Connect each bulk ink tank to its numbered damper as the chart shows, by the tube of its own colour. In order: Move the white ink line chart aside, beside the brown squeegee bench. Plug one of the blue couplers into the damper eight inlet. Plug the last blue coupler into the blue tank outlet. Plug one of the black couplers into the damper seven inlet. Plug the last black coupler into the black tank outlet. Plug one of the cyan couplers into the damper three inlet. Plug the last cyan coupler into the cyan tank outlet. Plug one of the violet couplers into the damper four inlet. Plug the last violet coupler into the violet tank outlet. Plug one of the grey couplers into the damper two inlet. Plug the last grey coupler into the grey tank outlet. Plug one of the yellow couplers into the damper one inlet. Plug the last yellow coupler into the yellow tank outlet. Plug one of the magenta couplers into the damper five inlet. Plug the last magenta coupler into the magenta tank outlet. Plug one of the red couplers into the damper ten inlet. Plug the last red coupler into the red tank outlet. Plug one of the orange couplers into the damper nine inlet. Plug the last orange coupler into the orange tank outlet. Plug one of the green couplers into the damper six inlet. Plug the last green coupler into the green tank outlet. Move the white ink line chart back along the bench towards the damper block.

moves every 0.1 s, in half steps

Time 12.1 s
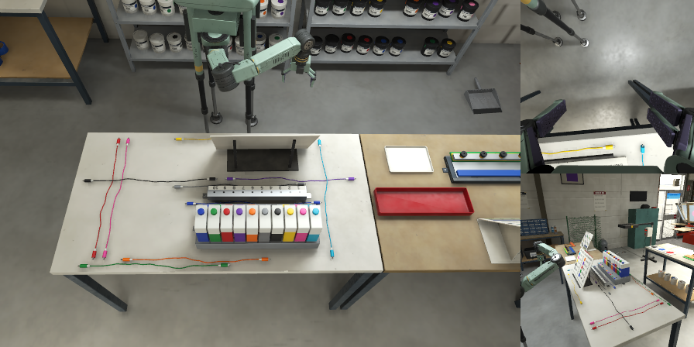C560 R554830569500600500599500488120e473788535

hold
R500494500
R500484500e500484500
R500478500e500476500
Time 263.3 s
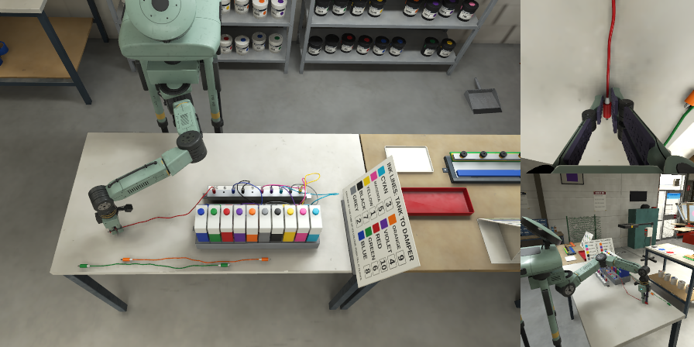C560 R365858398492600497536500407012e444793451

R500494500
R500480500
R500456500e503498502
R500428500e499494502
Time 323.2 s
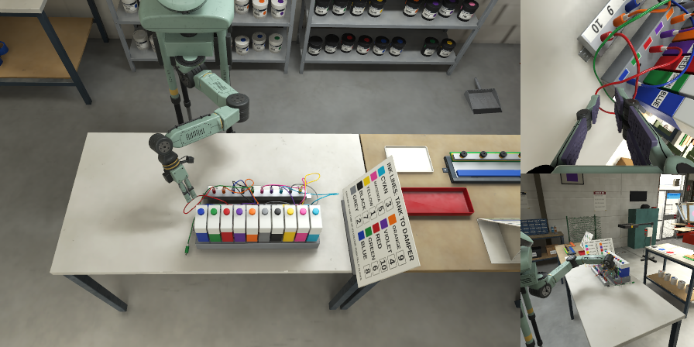C560 R434836422530589466566455440024e486800504

R413504425514426536500e365484425
R427504434512436528500e370488441
R435502443509446519500
R443504448510452514500
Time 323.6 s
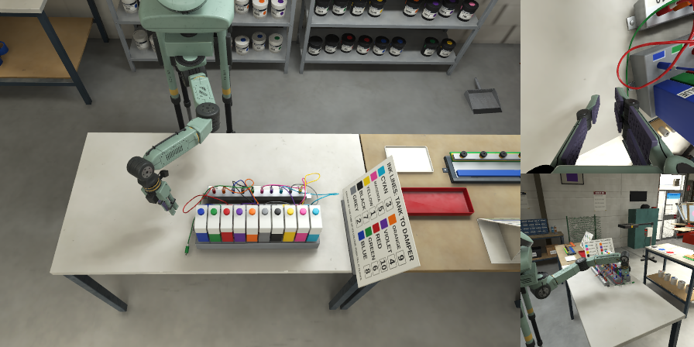C560 R418837408523597488593475474024e456798490

R453504455508462510500
R461504461504474505500
R477504474502486501500
R494502488500494500500
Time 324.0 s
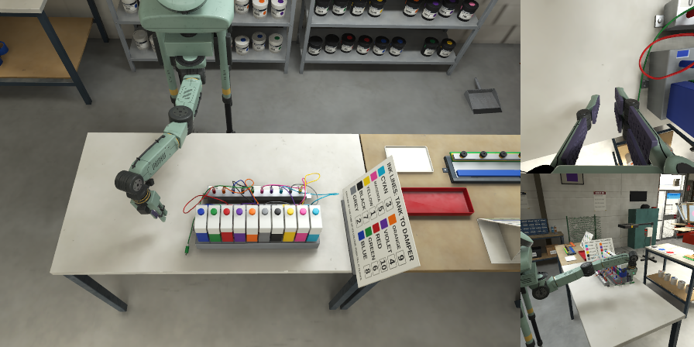C560 R410837402520598497597480490024e430799486

hold
hold
hold
hold
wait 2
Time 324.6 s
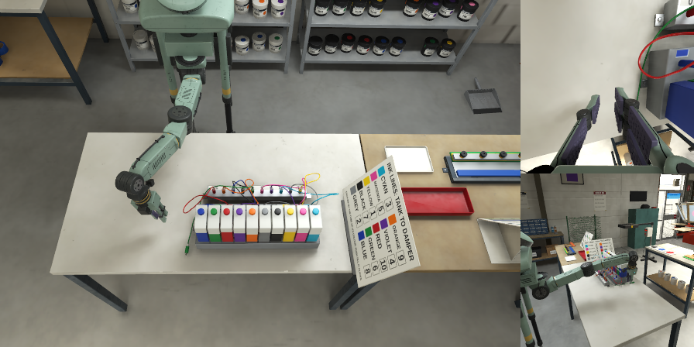C560 R411837402520598496597479490024e429799487

R502502501
hold
hold
hold
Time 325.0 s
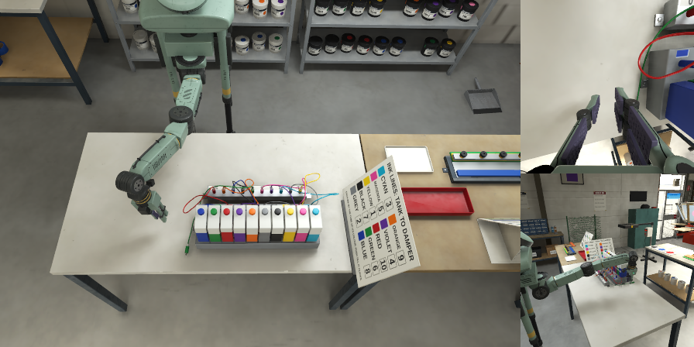C560 R411837402520598496597479490024e430799486

B502503500
B509510500
B518519500
B525527501
